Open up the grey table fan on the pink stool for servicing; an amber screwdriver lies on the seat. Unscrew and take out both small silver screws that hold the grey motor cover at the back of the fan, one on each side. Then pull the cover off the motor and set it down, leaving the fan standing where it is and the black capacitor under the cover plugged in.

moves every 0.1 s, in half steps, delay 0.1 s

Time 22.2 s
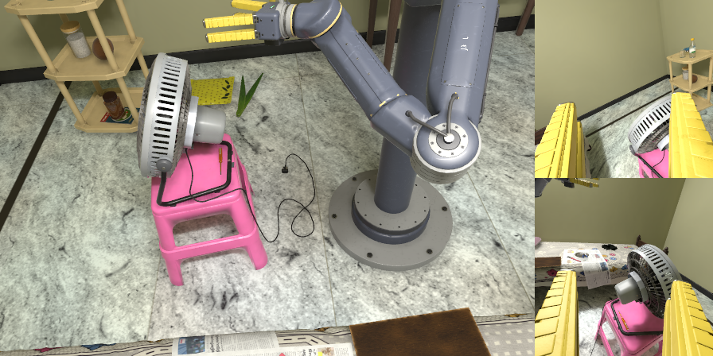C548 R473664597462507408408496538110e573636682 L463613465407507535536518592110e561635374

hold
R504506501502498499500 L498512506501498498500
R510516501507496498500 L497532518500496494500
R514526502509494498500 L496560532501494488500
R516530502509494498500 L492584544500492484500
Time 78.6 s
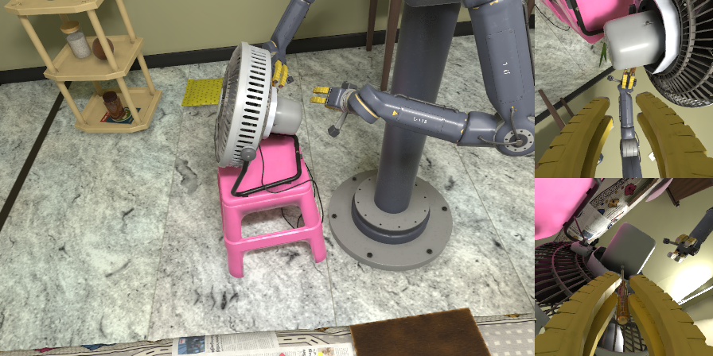C548 R486735568500501400572430499009e535664638 L523706507456547577418445486035e629680429

R500500492
R500500492
hold
hold
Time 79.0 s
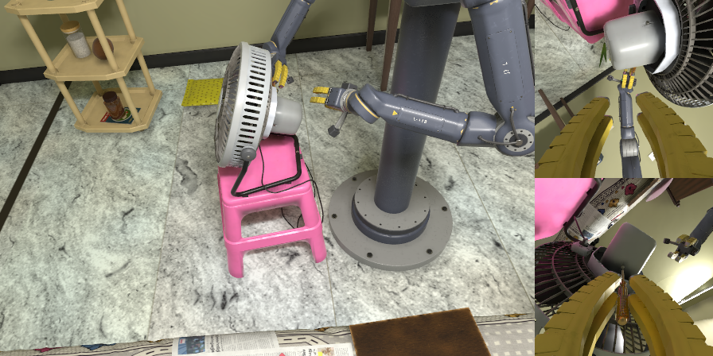C548 R486735568500501400571430499010e535665638 L523706507456547577418445486035e629680429

R501500498
R499498502
R497496503
R497496503
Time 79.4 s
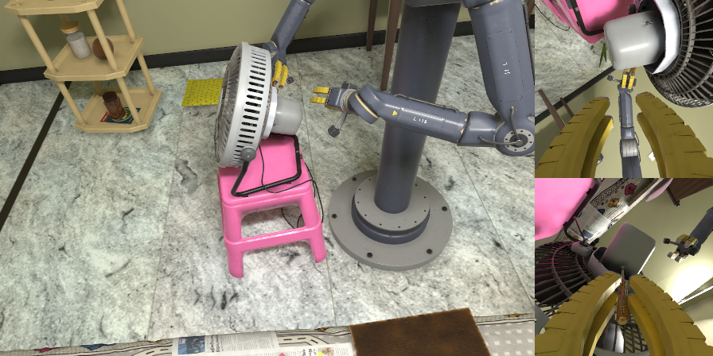C548 R486735568500501400571430499010e535665638 L523706507456547577418445486035e629680429

hold
R499498502
hold
hold
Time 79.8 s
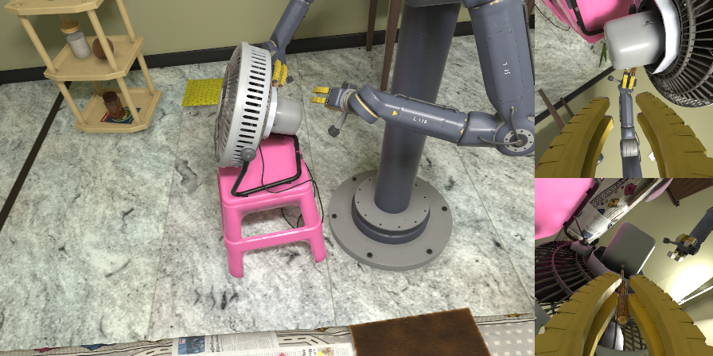C548 R486735568500501400571430499009e535664639 L523706507456547577418445486035e629680429

R502502499
R505504497
R503504495
hold
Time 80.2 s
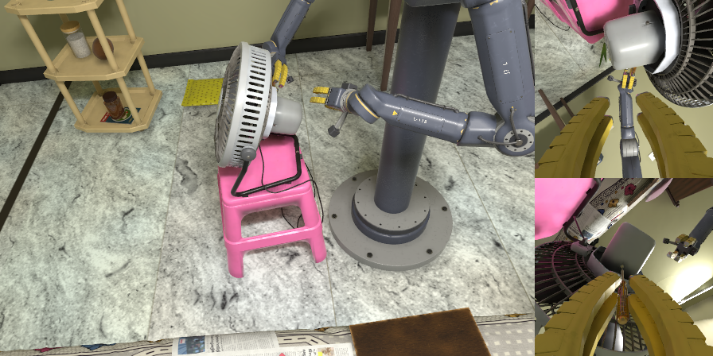C548 R486735568500501400571430499009e535664639 L523706507456547577418445486035e629680429

R500500494
R500500492
hold
hold
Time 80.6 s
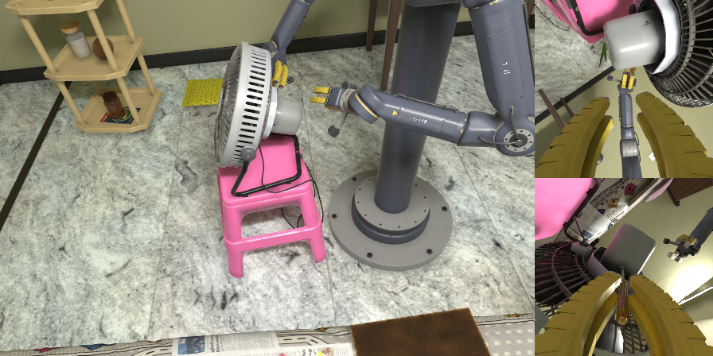C548 R486735568500501400571430499010e535665639 L523706507456547577418445486035e629680429

R501498498
R499498502
R497498503
R495496503
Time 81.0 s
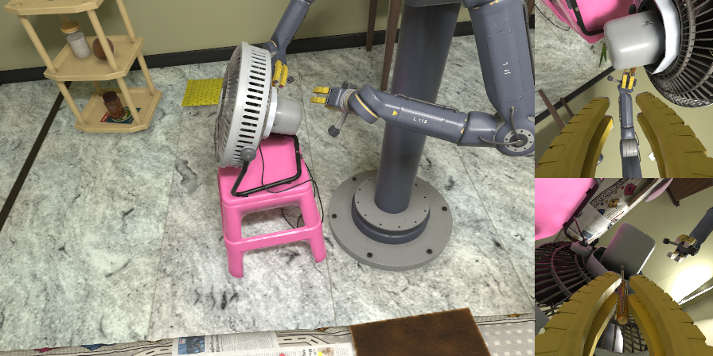C548 R486735568500501400571430499009e535664639 L523706507456547577418445486035e629680429

hold
hold
hold
R502504501499500510500
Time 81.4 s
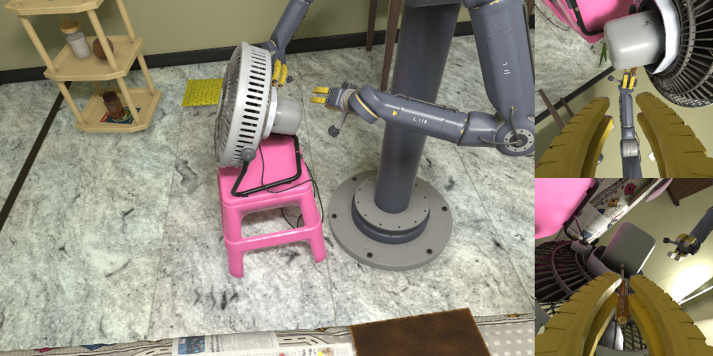C548 R486735568500501400572430499009e535664639 L523706507456547577418445486035e629680429

R502506499499500518500
R501504496500500515500
R499502496
R500500494
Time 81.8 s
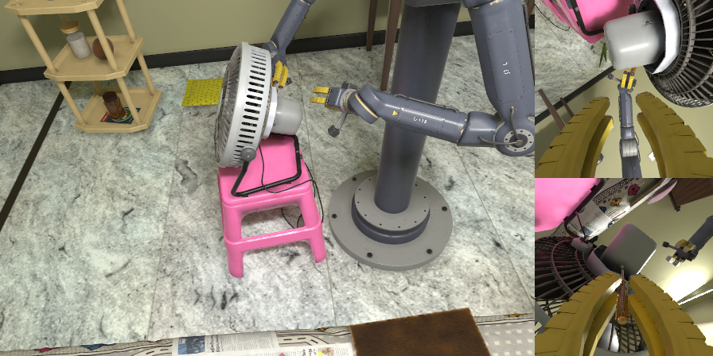C548 R486736568500501400577437499009e535665638 L523706507456547577418445486035e629680429

R500500492
hold
hold
R501498498
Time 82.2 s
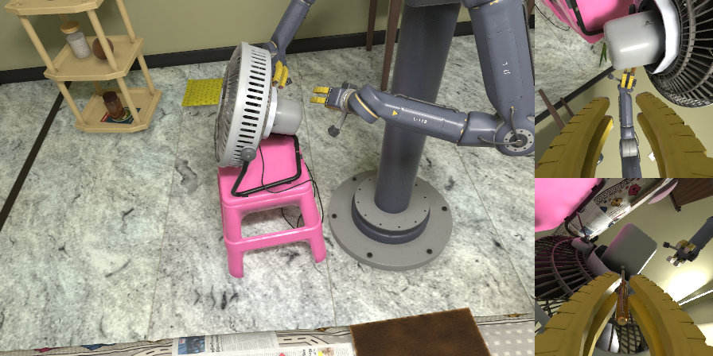C548 R486736568500501400577437499010e536665638 L523706507456547577418445486035e629680429

R501498502
R499498504
R497496503
hold
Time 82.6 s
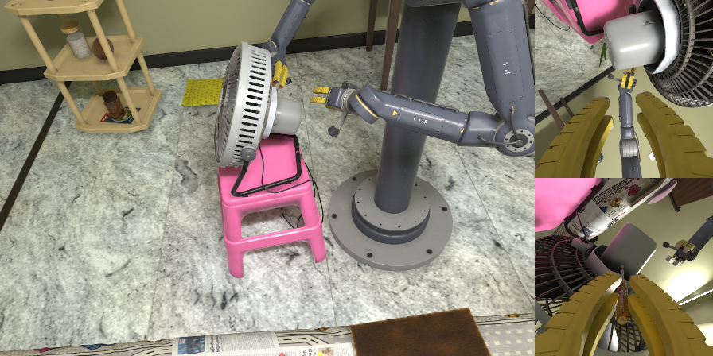C548 R486735568500502400577437499009e535665638 L523706507456547577418445486035e629680429

hold
hold
R502502499
R503504497
hold
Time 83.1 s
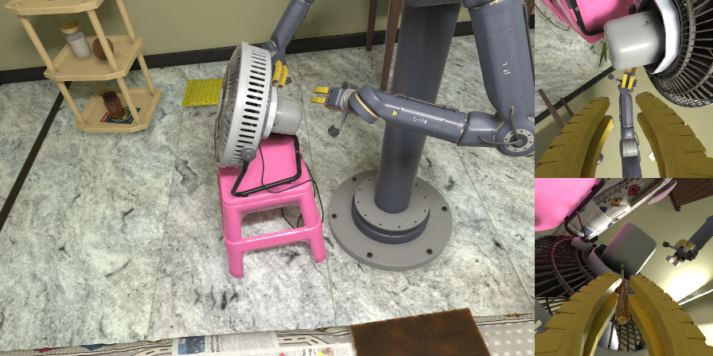C548 R486735568500502400577437499009e535665639 L523706507456547577418445486035e629680429

R501500496
R502500494
R500500492
hold
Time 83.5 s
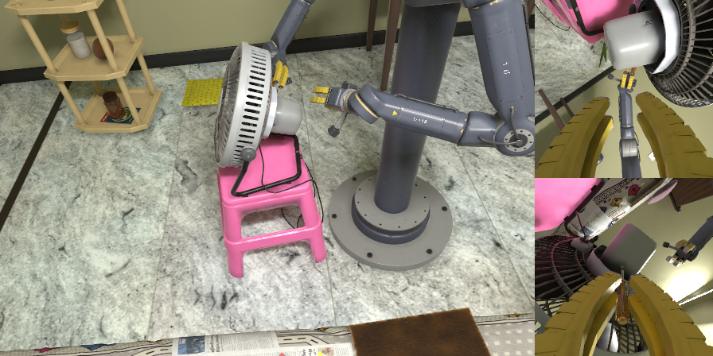C548 R486735568500501400577437499010e536665638 L523706507456547577418445486035e629680429

hold
R501500498
R499500502
R497498503
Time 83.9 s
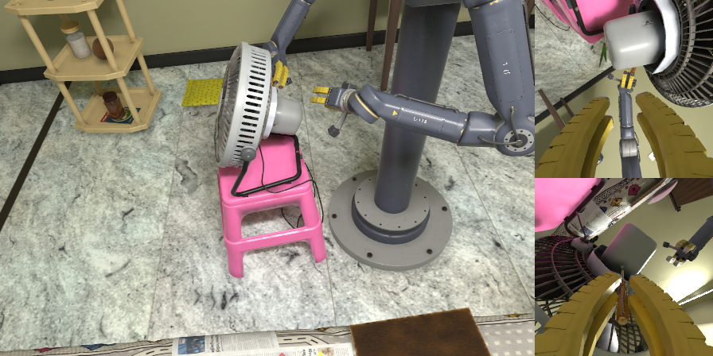C548 R486735568500501400577437499010e536665638 L523706507456547577418445486035e629680429

R497496503
hold
hold
hold
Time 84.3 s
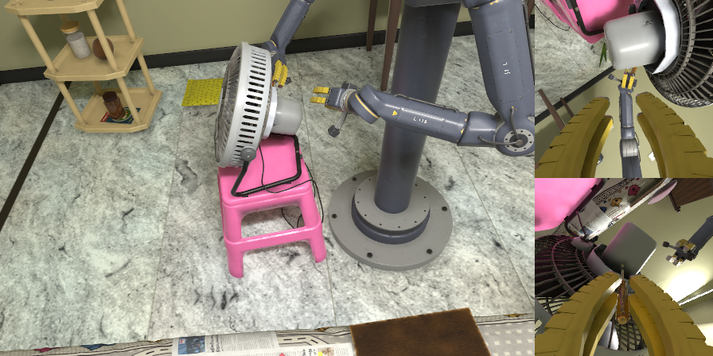C548 R486735568500502400577437499009e535664639 L523706507456547577418445486035e629680429

R501502498
R503504497
hold
R501502498
R500500494
